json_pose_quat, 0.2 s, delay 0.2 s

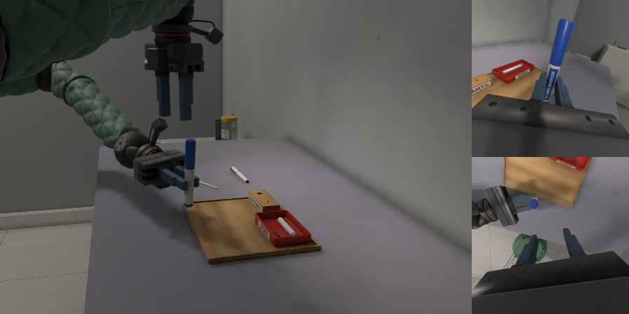R 778 -109 264, 1 -1 -100, 49 -87 1, 50. L 811 -43 106, 45 -88 -14, -89 -45 -4, 18. Camera 646 -961 411, 27 93 -26, 96 -28 1
{"right": {"position": [0.778, -0.109, 0.264], "rotation": [0.004, 0.968, 0.251, 0.002], "gripper": 0.050}, "left": {"position": [0.811, -0.043, 0.106], "rotation": [0.333, 0.636, -0.405, 0.566], "gripper": 0.018}}

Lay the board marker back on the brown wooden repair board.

{"right": {"position": [0.742, -0.200, 0.269], "rotation": [0.004, 0.968, 0.251, 0.000]}, "left": {"position": [0.841, -0.044, 0.096], "rotation": [0.237, 0.703, -0.537, 0.402], "gripper": 0.000}}
